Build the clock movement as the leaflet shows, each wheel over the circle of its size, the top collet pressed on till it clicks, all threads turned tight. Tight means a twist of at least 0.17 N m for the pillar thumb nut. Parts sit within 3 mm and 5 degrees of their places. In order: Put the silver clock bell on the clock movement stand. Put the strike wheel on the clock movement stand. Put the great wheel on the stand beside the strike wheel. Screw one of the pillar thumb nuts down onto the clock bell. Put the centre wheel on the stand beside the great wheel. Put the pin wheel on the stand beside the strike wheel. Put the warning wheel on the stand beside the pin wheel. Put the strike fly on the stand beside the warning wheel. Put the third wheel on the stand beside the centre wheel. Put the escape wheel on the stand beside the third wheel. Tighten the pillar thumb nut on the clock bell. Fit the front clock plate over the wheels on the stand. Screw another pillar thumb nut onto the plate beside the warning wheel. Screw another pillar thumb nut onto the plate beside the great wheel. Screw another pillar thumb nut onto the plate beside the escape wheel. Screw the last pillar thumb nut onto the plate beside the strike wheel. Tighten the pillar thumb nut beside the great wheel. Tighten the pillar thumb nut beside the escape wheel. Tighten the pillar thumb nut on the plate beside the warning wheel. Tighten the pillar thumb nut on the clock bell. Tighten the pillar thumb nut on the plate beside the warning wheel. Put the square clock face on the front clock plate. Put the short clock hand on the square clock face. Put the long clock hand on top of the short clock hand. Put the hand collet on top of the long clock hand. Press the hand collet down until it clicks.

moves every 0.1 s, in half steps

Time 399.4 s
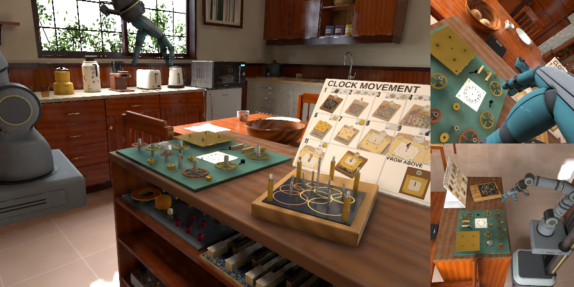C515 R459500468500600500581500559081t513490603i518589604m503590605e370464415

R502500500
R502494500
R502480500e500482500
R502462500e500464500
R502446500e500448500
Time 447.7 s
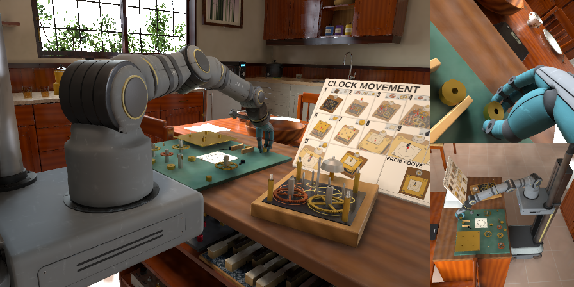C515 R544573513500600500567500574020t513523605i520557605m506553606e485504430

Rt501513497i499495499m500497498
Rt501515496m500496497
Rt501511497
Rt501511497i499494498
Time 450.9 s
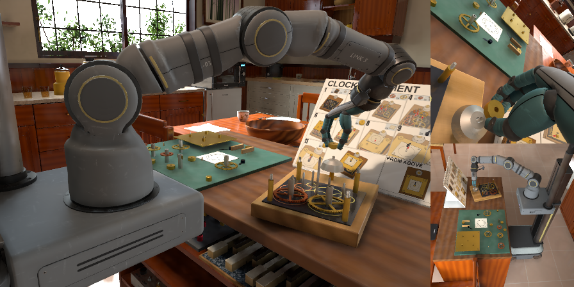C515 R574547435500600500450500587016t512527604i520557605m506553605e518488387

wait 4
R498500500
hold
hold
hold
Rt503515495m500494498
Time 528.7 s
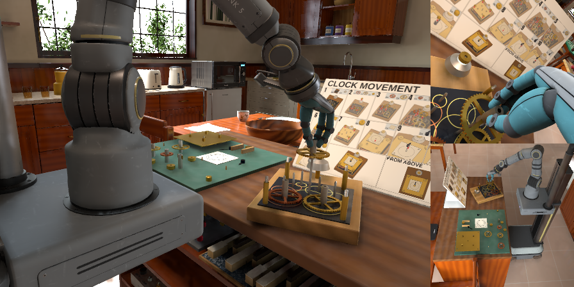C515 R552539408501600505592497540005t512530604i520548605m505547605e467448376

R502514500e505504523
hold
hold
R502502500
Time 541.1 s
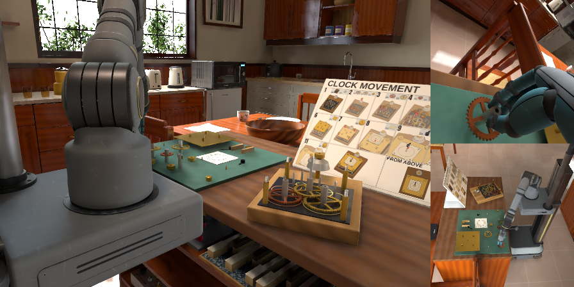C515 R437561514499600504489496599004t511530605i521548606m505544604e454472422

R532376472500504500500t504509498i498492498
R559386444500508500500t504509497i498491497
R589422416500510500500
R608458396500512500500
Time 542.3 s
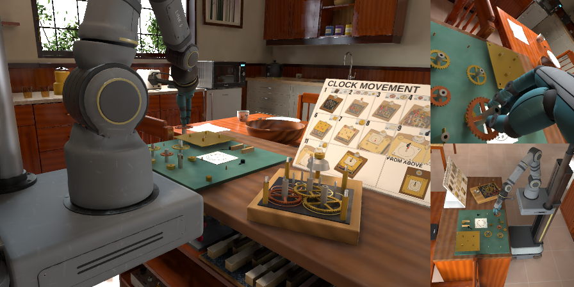C515 R482541472500600504508496600003t512530604i521548606m505544604e467449382

R626502381500514500500
R626500383500514500500
R626500383500514498500
R624500383500514498500
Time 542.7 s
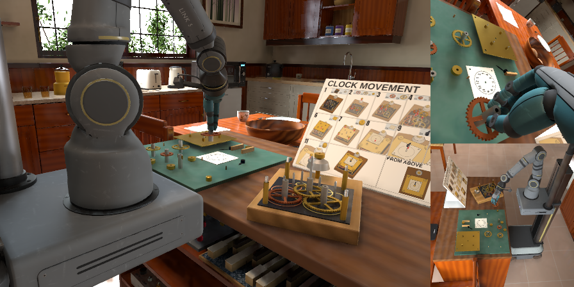C515 R499542455500600504515496599003t512530604i521548606m505544604e462448376

R624500383500514500500
R624500383500516500500
R624502383500516500500
R624502383498514500500
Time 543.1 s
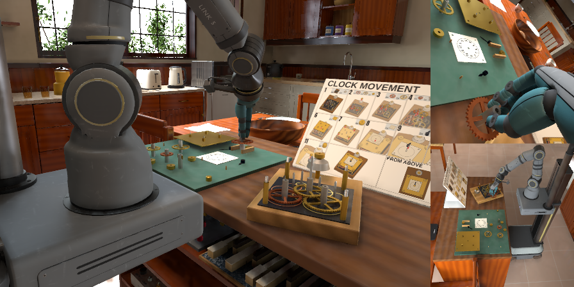C515 R521542435501600504523496597003t512530604i521548606m505544604e465448375

R620506386498514500500
R610514395498512500500
R580530423
R547542454500506500500
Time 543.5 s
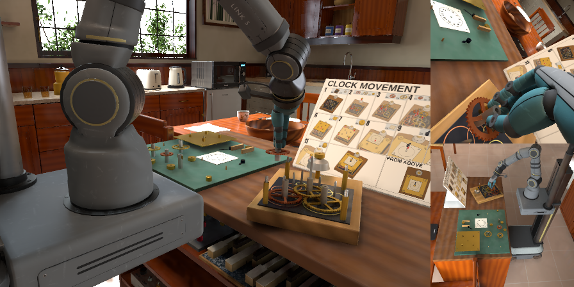C515 R537543419501600504529496596003t512530604i521548606m505544604e474449373

R521536481
hold
R502508498
hold
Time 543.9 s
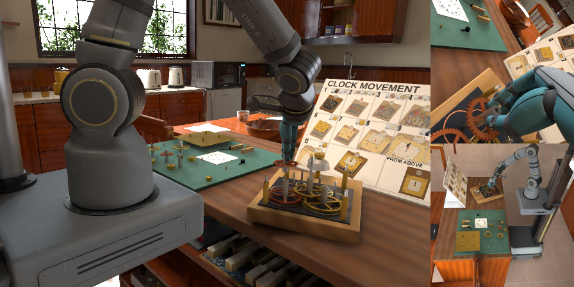C515 R541548415501600504531496595003t512530604i521548606m505544604e479450372

hold
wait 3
R500500502
hold
Rt504508498
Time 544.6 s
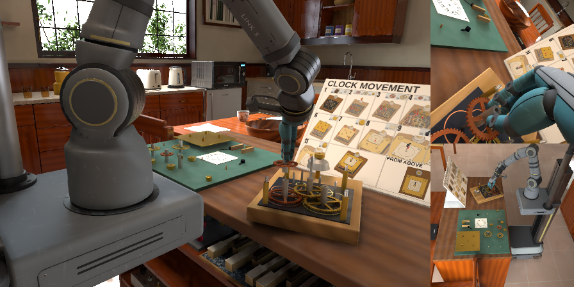C515 R541548415501600504531496595003t512530604i521548606m505544604e479450372

hold
hold
R502502500502500500500
R502506498508500503500
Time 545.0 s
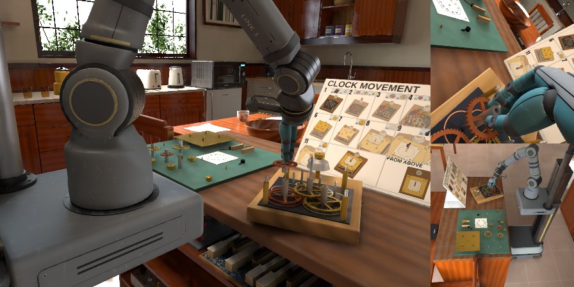C515 R541549415501600504531496595004t513529605i521548606m505544604e479450372

R505510497514500504500
R505512497513500506500
R502514498
R502516500
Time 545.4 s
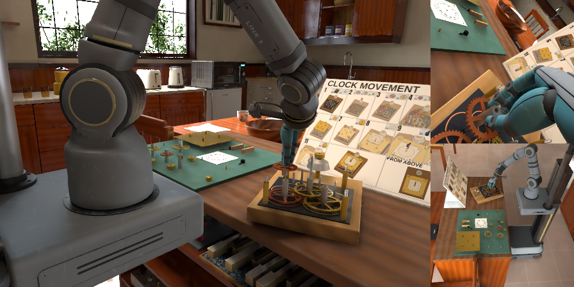C515 R541551415498599510531491595004t513529605i521548606m505544604e482452371

R500516500
R500516500
R500514500
R500514500
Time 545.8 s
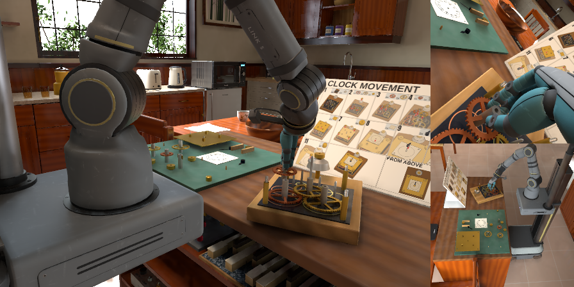C515 R541553415498599511531490595004t513529605i521548606m505544604e484452371

R500516500
R502516500
R502516500
R502514500
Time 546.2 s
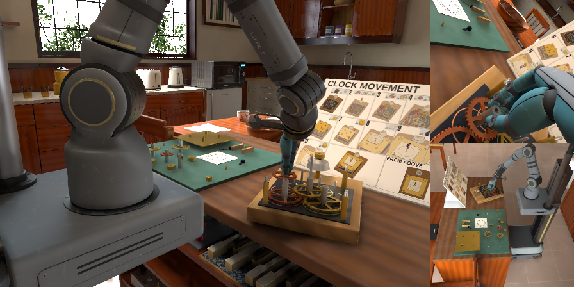C515 R541556415498599511531490595004t513529605i521548606m505544604e486453371

R500514500
R500514500
R500516500
R500516500
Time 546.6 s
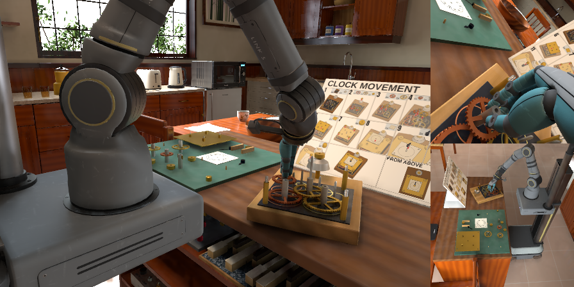C515 R541558415498599511531491595004t513529605i521548606m505544604e488454371

R502514500
R502510500
hold
hold
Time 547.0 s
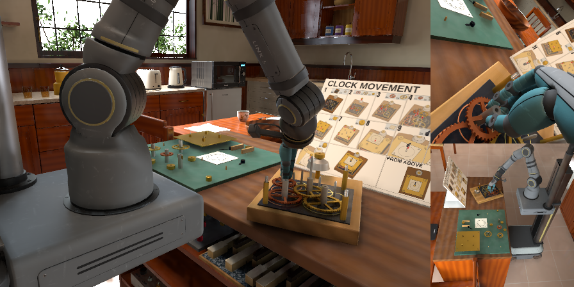C515 R541560415498599511531490595004t513530605i521548606m505544604e490455371

hold
R500502500t502505499i499494498
Rt500501500i500499500
Rt500499500i500501500m500501500
Rt500498500i499502500m500502500
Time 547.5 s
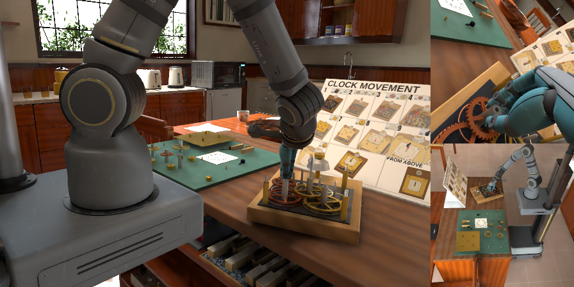C515 R541560415498599511531490595005t512529605i521549607m505544604e490455371

Rt500498500i499502500m500503500
Rt501497500i499503500m500504500
Rt501496499i500506499m500506500
Rt500498500i500504499m500506501
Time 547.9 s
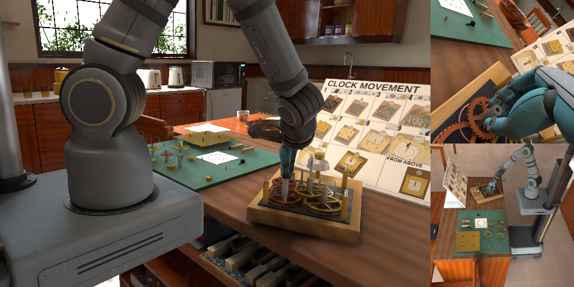C515 R541560415498599511531491595013t513525604i520553606m505549604e490455371

Ri500502499
Rm500503501
R502492500t500501500
R500476500i500499500
R497452508
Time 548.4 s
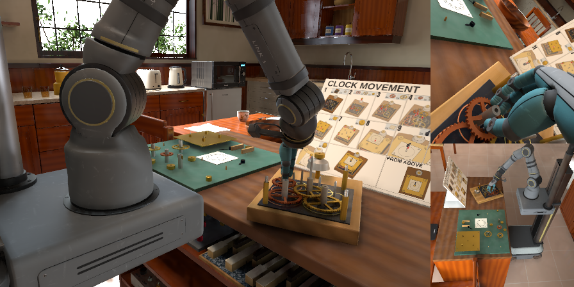C515 R541559415498599511531490595016t512525605i520554605m505553605e489455371

R485424522
R469414548500498500500
R446430581498494500500
R426458608498492500500
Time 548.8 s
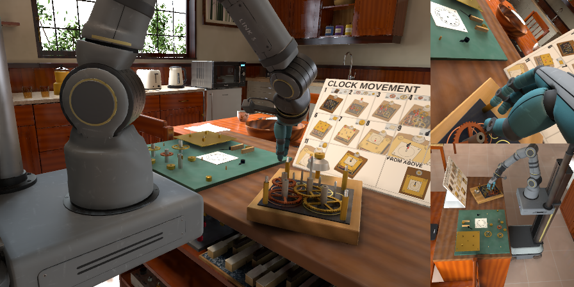C515 R537547421498599510530491595015t512525605i520553606m505553605e478450373

R413482627498490498500
R404496630498492498500
R401500629498492498500
R395500624496490499500
